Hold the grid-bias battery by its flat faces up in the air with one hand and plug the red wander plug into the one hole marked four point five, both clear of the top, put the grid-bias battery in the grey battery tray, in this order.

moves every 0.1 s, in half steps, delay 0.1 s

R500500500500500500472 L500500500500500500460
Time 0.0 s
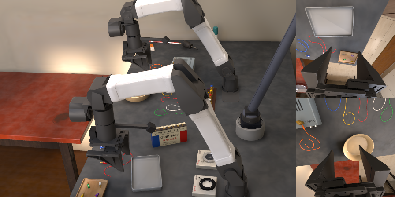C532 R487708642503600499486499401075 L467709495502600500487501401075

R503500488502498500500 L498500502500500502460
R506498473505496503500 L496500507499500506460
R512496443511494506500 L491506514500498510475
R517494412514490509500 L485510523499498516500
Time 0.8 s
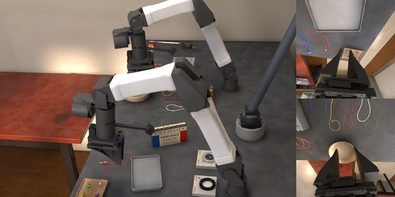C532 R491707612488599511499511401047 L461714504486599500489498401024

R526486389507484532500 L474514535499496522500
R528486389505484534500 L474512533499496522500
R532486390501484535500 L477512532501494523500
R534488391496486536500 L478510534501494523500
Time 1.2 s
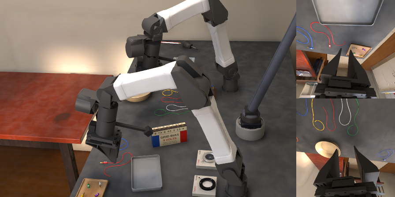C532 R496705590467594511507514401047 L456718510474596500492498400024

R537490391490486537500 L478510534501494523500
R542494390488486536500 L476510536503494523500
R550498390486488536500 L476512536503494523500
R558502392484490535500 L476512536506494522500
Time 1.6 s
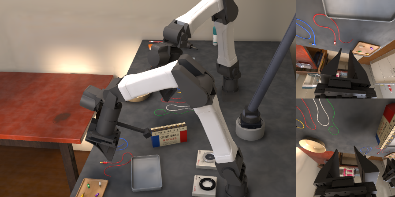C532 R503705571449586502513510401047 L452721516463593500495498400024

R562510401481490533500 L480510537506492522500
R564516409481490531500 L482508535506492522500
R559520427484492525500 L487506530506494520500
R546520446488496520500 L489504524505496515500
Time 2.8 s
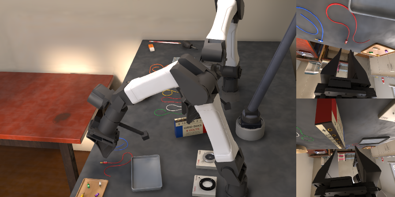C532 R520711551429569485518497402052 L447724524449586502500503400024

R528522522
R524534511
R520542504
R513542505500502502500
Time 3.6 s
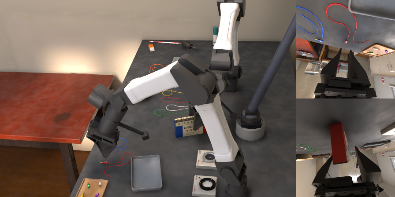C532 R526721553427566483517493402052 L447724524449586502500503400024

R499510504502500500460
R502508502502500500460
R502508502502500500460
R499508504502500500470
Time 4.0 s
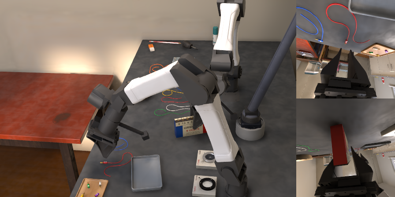C532 R526721554427566483517493402021 L447724524449586502500503400024

R502508502
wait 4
R490490498500500500500
R479472493498500502500
R459468483
R438468476
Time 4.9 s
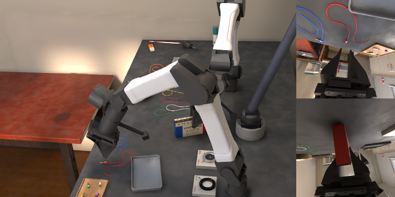C532 R524720554427566484517494402021 L447724524449586502500503400024

R424480474
R421498475498500502500
R442520486502500500500
R464532494
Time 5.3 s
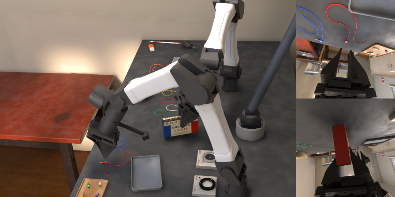C532 R510720551427566484517494402021 L447724524449586502500503400024

R482526496500500500500
R489516496
R496516501
hold
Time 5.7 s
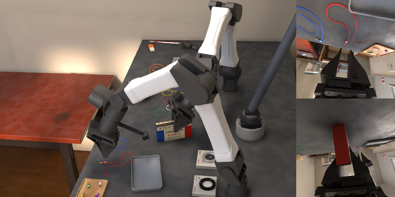C532 R508721550426565483517493402021 L447724524449586502500503400024

hold
R501516506504500499525
hold
hold
hold
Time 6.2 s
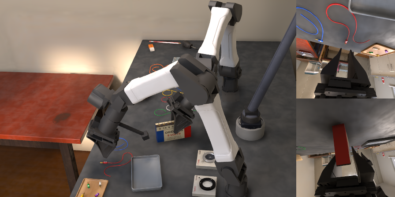C532 R508721550426565483517493402046 L447724524449586502500503400024

R509510508
R524500513503500497500
R537494518
R547490518503500497500
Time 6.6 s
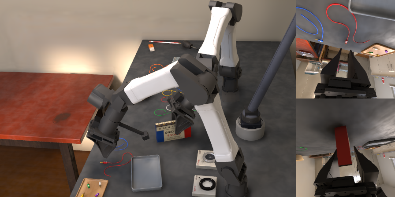C532 R511722551427567484516494402046 L447724524449586502500503400024

R538490512500500498500
R521492508
hold
hold
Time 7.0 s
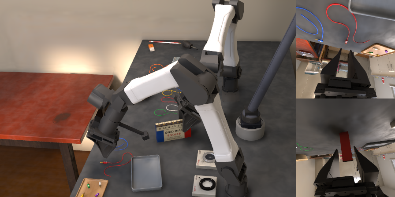C532 R516721552429568484517494402046 L447724524449586502500503400024

R503496507
R503496507500502502460
R503496507500502502460
R503498505502500500469
R503498507502500500500
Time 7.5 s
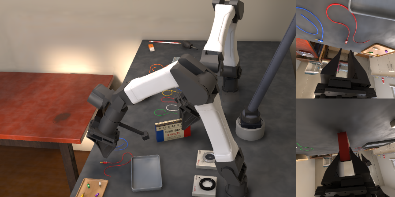C532 R516721552428568484517494402021 L447724524449586502500503400024

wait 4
R500476498497500503500
R496454491495500505500
R494432491497498505500
R489420494498496508500 L500494502499500504500
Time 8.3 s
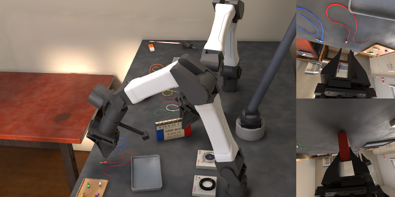C532 R516718552428568484517494402021 L447724524449586502500503400024

R481428502503490513500 L498494502
R475446511509484516500 L498494502499502506500
R470460516514476519500 L498492502
R464466515516474522500
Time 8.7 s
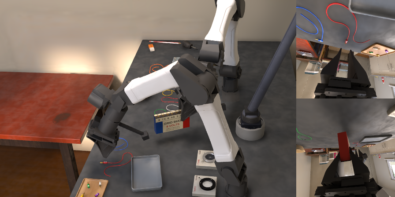C532 R514710553426565482525502403021 L447725524448586502500503400024

R466474515518470522500
R470478516520470521500 L498490500
R472480515520470521500
R472478515520470521500
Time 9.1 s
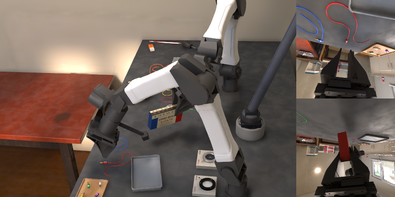C532 R508706556423558476542519411021 L447725524448586502500503400024

R473476513520472523500 L498492500499500504500
R473476513520472523500
R473476511520472523500 L500492500501498504500
R473476513522472523500 L500492500502498502500
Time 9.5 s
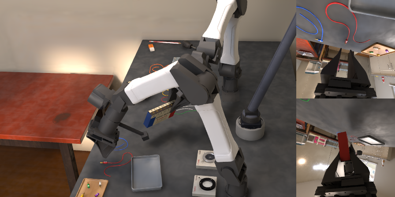C532 R503703559421553470554539425021 L447725524448585502500503400024

R473476511521474525500 L502494500
R475478511521474525500 L502496500
R478478510521474525500 L502498498500498500500
R478478510521474525500 L504498501
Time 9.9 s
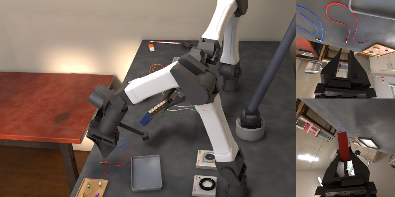C532 R498701562419546464559560446021 L447725523448585502501503400024

R478478508521474525500 L506500501
R480480508521476527500 L505500497500498498500
R482480508521476527500 L505502497
R484480509521476527500 L506504501
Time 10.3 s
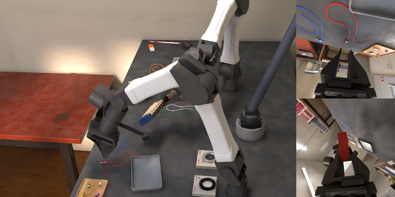C532 R495699563419541459556575465021 L447725523448586502501503400024

R486480507523478527500 L506504501500500498500
R489480506521480525500 L504506501498502498500
R493482505516484522500
R493484505511488517500
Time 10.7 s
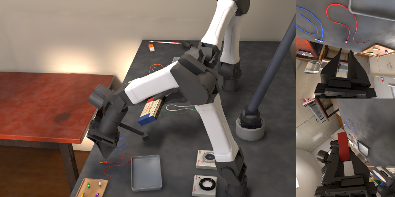C532 R493698564420538454548587487021 L447725524449586502501503400024

R496486501504492511500
hold
hold
R498486502
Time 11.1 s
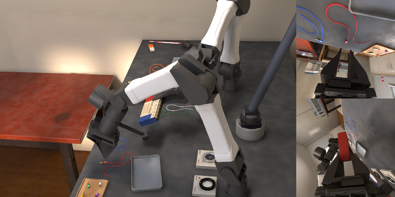C532 R493698565420537452545589493021 L447725524449586502501503400024

L504508501498502498500
L502520500498504498500
L500536500498506498500
L500552502499508496500
L500558500
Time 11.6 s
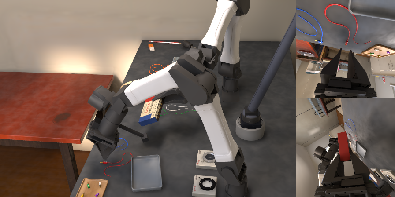C532 R493698565420537452545589493021 L446730524449586503498503400024

L502552498499506496500
L503542497
L503530495500502498500
L501526494
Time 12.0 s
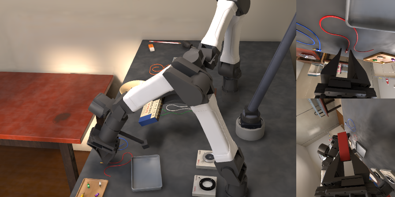C532 R493698565420537452545589493021 L446733524449586504496503400024

L503528495
hold
hold
L501528494498500498476
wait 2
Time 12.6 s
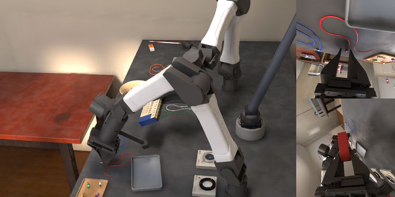C532 R493698565420537452545589493021 L446733524448586505496503400008

L506528491499500496500
hold
L508528491
hold
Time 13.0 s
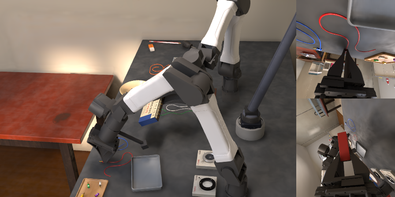C532 R493698565420537452545589493021 L446733525448585505496504400005

hold
R498486498 L501494494500500498500
R498490498 L495462497502500502500
R495496495495500503500 L504436499504500499500
R488502491496502501500 L518414502511498496500
R469504483493506503500 L543402501517496489500
R448496477489508506500 L566400498520496484500
